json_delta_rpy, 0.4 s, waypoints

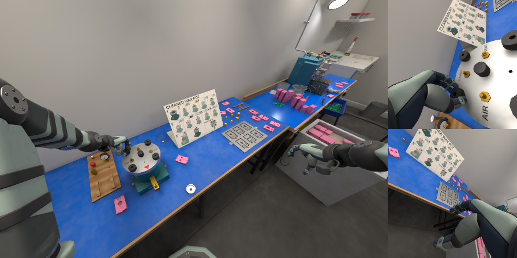R 443 -364 1077, 0 -1 -100, 98 17 0, 65, tips 13 1 105, 20 78 106, 6 78 106, -8 34 56. L 495 362 1005, 0 0 -100, -100 2 0, 23, tips 20 -23 104, 21 -58 105, 3 -58 105, -8 -36 47. Base. Camera 137 6 1501, 74 6 -67, 8 -100 0

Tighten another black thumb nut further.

{"right": {"position": {"x": 0.2, "y": -0.4, "z": -0.3}, "rotation": {"roll": 0.0, "pitch": 0.1, "yaw": -0.4}, "thumb": {"thumb_x": 0.1, "thumb_y": -0.1, "thumb_z": -0.1}, "index": {"index_x": 0.0, "index_y": 0.2, "index_z": 0.0}, "middle": {"middle_x": 0.0, "middle_y": 0.2, "middle_z": 0.0}, "ring": {"ring_x": 0.2, "ring_y": -0.2, "ring_z": -0.7}}, "left": {"position": {"x": -0.1, "y": 0.3, "z": 0.3}, "rotation": {"roll": 0.0, "pitch": 0.0, "yaw": -0.4}, "grip": 0.48, "thumb": {"thumb_x": -5.1, "thumb_y": 10.0, "thumb_z": 0.0}, "index": {"index_x": -0.2, "index_y": -7.8, "index_z": -0.2}, "middle": {"middle_x": 0.5, "middle_y": -8.1, "middle_z": -0.5}, "ring": {"ring_x": 0.0, "ring_y": 1.5, "ring_z": 3.5}}, "base": {"forward": -0.2, "left": 0.4, "turn_left": 0.0}}
